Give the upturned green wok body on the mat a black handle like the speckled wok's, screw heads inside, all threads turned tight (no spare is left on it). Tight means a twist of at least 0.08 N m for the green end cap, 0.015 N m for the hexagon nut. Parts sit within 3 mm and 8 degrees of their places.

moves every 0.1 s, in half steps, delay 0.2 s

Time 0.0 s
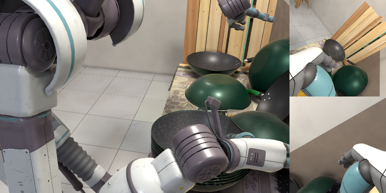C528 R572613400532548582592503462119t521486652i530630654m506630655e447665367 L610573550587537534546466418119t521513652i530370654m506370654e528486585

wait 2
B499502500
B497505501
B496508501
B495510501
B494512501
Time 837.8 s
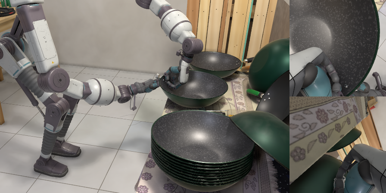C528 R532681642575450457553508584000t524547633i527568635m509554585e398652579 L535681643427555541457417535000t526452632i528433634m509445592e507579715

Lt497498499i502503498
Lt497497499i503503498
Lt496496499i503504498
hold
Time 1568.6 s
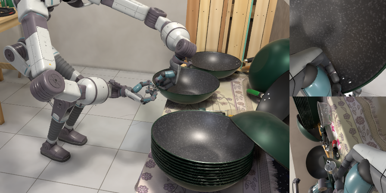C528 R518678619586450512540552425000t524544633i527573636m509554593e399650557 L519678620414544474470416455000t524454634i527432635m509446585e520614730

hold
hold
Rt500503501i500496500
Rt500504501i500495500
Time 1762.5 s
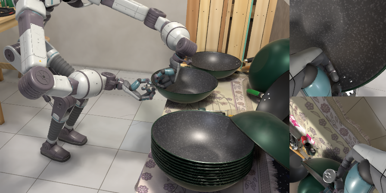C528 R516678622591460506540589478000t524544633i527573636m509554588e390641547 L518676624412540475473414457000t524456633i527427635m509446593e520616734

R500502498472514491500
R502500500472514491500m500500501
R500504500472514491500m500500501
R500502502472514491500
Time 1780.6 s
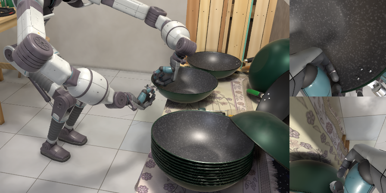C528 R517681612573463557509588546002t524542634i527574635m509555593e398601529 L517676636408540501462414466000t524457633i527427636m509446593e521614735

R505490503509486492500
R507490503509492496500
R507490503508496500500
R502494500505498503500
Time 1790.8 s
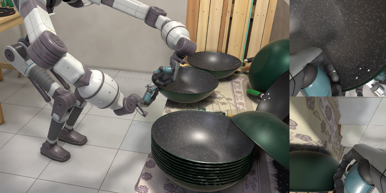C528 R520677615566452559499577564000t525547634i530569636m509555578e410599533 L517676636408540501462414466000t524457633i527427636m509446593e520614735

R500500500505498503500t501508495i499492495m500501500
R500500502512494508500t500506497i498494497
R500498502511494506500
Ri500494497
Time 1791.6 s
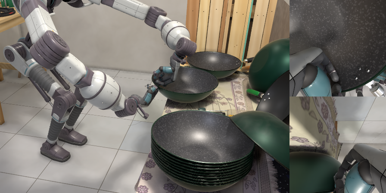C528 R520677615565451558494573568000t523547634i528569636m509556578e412600534 L517676636408540501462414466000t524457633i527427636m509446593e520614735

Rt500501500i500499500
Rt500499500i500501500
hold
Rt500498500i500502500
Rt500498500i500502500
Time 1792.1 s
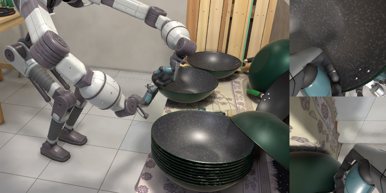C528 R520677615565451558494573568000t523546634i527569636m509556578e412600534 L517676636408540501462414466000t524457633i527427636m509446593e520614735

Rt500496500i499505500
hold
Ri499504501
Ri500503501
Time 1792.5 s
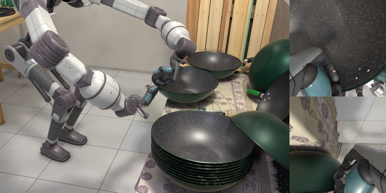C528 R520677615565451558494573568002t523543634i527573635m509556578e412599534 L517676636408540501462414466000t524457633i527427636m509446593e520614735

hold
R498502498495502497500
R495504497491504496500
R488506492489506494500i500499500m500499503
R484506489491506494500t501501500m500499507
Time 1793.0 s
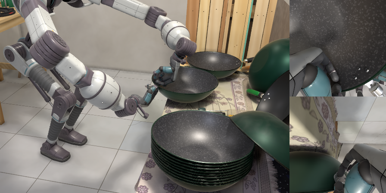C528 R520677615565452558496575566004t523542634i527576636m509556578e411599533 L517676636408540500463414466000t524457633i527427636m509446593e520614735

R480506490i500498499
R480504492m500500507
R482502489m500500507
R486500493m500500506
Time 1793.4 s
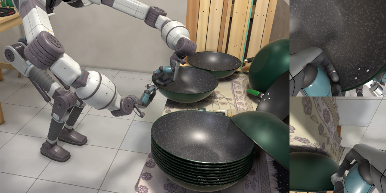C528 R516678613566452559500578563002t524542634i527575635m509555585e406599531 L517676636408540500463414466000t524457633i527427636m509446593e520614735

R493500497m500499505
hold
hold
hold
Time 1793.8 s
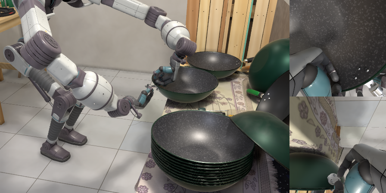C528 R514678612566452559500578563001t524543634i527574635m509554593e405599531 L517676636408540500463414466000t524457633i527427636m509446593e520614735

hold
R500502500
hold
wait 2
R501506506511502504500
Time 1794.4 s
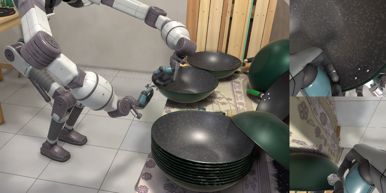C528 R514678612566452559500578563001t524543634i527574635m509554593e405599531 L517676636408540501462414466000t524457633i527427636m509446593e520614735

R503512514524502507500
R502516520530502508500
R504514518530504508500
R502514518530504508500
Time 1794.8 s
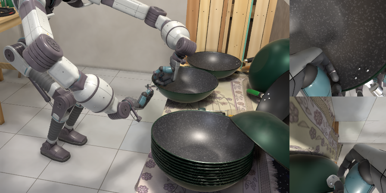C528 R514680614568448551498568573001t524543634i527574635m509554593e407605533 L517676636408540501462414466000t524457633i527427636m509446593e520614735

R502514518530502508500
R502514520528502507500
R504512518528502507500
R504504511526498509500
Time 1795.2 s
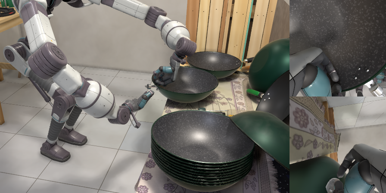C528 R515683618573442536496548588001t524543634i527574635m509554593e409614537 L517676636408540501462414466000t524457633i527427636m509446593e520614735

R507494505522492510500
R509488504520488508500
R511490504520486508500
R511490502520486508500
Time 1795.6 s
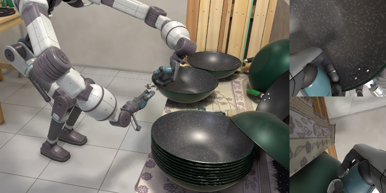C528 R517682619575441530487531594001t524543634i527574635m509554593e412617540 L517676636408540501462414466000t524457633i527427636m509446593e520614735

R509490502520488508500
R504494501513494505500
R502498502504498501500
hold
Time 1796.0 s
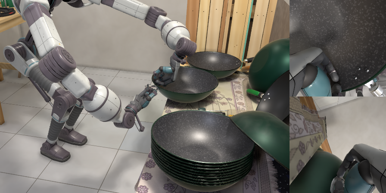C528 R518680619576441529479519596001t524543634i527574635m509554593e416618543 L517676636408540501462414466000t524457633i527427636m509446593e521614735

hold
R505502503500498502500t500501499
R507502505502498502500t500503498i500498499m500500499
R507498505504498501500t500501499i500499500m499500500
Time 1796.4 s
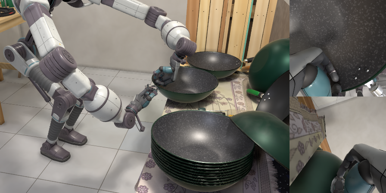C528 R519681619576442529478519596001t524543633i527574635m509554593e416618543 L517676636408540501462414466000t524457633i527427636m509446593e520614735

R507498503504498501500t500501500i500499500
Rt501504499i501497499m500500497
R502498502t501507497i501494497m500500496
Rt501506498
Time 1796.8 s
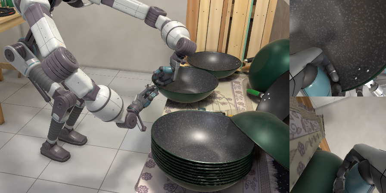C528 R520680620576441529476517596000t524545633i527573635m508554592e418619544 L517676636408540501462414466000t524457633i527427636m509446593e520614735

Rt499497502i499502502m500500503
Rm500500503
Rt499496502i499503502
Rt500498500m500501502
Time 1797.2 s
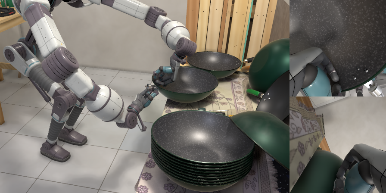C528 R520680620576441529477517596000t524544634i527571635m508554592e418619544 L517676636408540501462414466000t524457633i527427636m509446593e520614735

hold
Rt501501499m500500501
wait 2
R499500504502502500500i500501501
R497500507502502502500
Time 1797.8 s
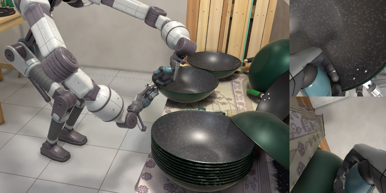C528 R520680620576441529477517596000t524544633i527573635m508554593e418619544 L517676636408540501462414466000t524457633i527427636m509446593e520614735

R499500506
hold
hold
hold
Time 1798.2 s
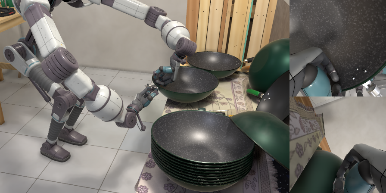C528 R520680621576442528477516596000t524544633i527573636m508554593e417619544 L517676636408540501462414466000t524457633i527427636m509446593e520614735

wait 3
R500500502t500503500i500496500
R503500504t500504500i501495500
Ri501495500
R500498502t500499500i501495500
R500498502t500502498i500498498m500500499
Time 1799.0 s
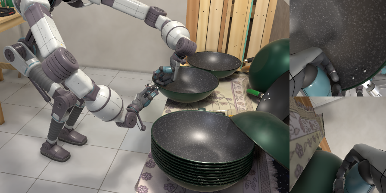C528 R520680621576442528477516596000t524546633i528569636m508554593e418619544 L517676636408540501462414466000t524457633i527427636m509446593e520614735

Rt501506496i501494496m500500496
Rt501512494i501492494
Rm500500496
Ri502490495m500500496
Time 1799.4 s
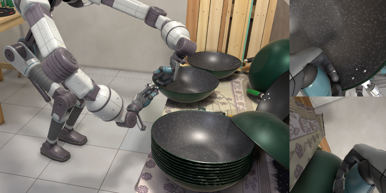C528 R520680621576442528477516596000t524545633i528568635m508554591e418619544 L517676636408540500462414466000t524457633i527427636m509446593e521614735

Rt501510496i501492496m500500496
Rt501506497i501495497m500500496
Rt501505498i501496498m500500496
Rm500500496
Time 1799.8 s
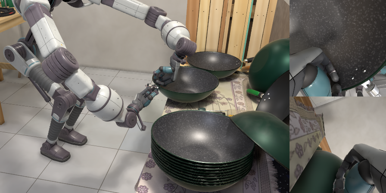C528 R520680621576442528477516596000t524546633i527569635m509554586e418619544 L517676636408540501462414466000t524457633i527427636m509446593e520614735

Rm500500496
Rm500500497
Rm500501497
Li500500499
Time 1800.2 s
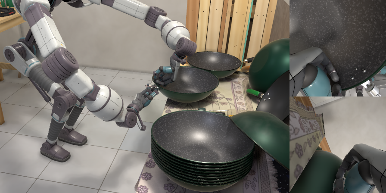C528 R520680621576442528477516596000t525546633i528569635m509554580e418619544 L517676636408540500462414466000t524457633i527427636m509446593e520614735

Ri500495497m500501499
Rt500506497
hold
hold
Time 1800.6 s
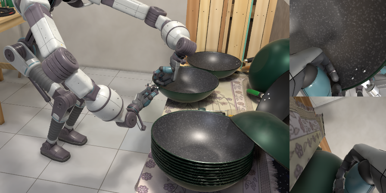C528 R520680621576442528477516596000t524546633i527569635m509556579e418619544 L517676636408540501462414466000t524456633i527427635m509446593e520614735

hold
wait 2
R500498500511496504500
R500498500518490507500
R500500500513492505500
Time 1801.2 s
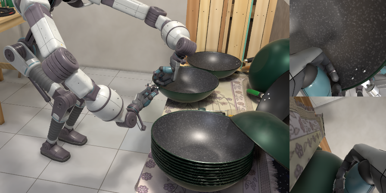C528 R520680621577442527476513596000t524546633i527569635m509556579e418620545 L517676636408540501462414466000t524456633i527427635m509446593e520614735

Rt501506497i501494497
Ri501495497
hold
hold
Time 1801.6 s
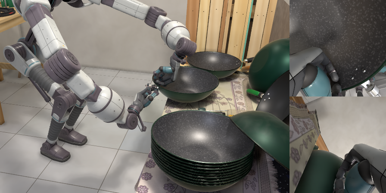C528 R520680621577442526472506596000t524546633i527569635m509556579e419621546 L517676636408540501462414466000t524456633i527427635m509446593e520614735

R500498500509494502500
R500498500518490507500
R500500500513492505500
hold
hold
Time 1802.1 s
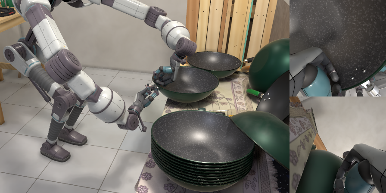C528 R520680621578442525468498595000t524546633i527569635m509556579e420623548 L517676636408540501462414466000t524456633i527427635m509446593e520614735

hold
hold
R500498500511494504500
R500498500520488508500
R500500502516490507500
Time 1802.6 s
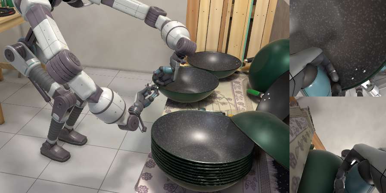C528 R520680621578443525466494594000t524546633i527569635m509556579e421623548 L517676636408540501462414466000t524456633i527427635m509446593e520614735

Rt501507497i501494498
R500500500t502506497i501495498
hold
hold
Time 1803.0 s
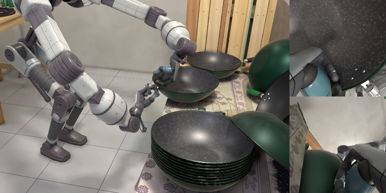C528 R520680621579443525462487591000t524546633i527569635m509556579e422625550 L517676636408540501462414466000t524456633i527427635m509446593e520614735

Rt500503499i500498499
Rt499500500i499500500
Rt500499500i500501500
hold
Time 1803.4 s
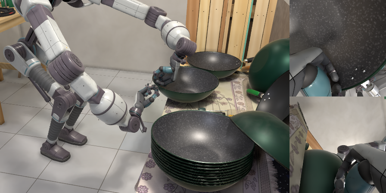C528 R520680621578443525462487591000t523546633i527569635m509556579e422625550 L517676636408540500462414466000t524456633i527427635m509446593e520614735

Rt500498500i500502500
Rt500497500i499504500m500499503
Rt500498500
hold
Rm500500501
hold
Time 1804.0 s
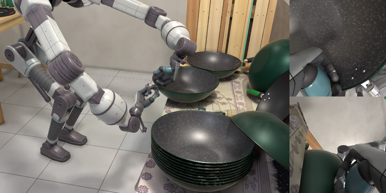C528 R520680621578443525462487591001t523543633i527573635m509555582e422625550 L517676636408540501462414466000t524456633i527427635m509446593e520614735

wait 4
Rm500500504
R496504499m500500507
R489508496493504497500m500500508
R484510493487508495500m500500506e489490488
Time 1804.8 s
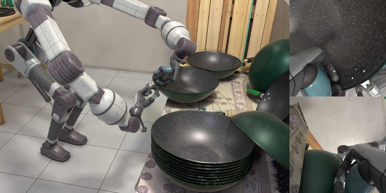C528 R520680621578443525462487591001t523543633i527573635m509554585e422625550 L517676636408540500462414466000t524456633i527427635m509446593e520614735

R479508486480512492500t501500500m500499504e482482479
R478508482478514490500m500500503e474480473
R482506481480514492500
R487502486484510493500
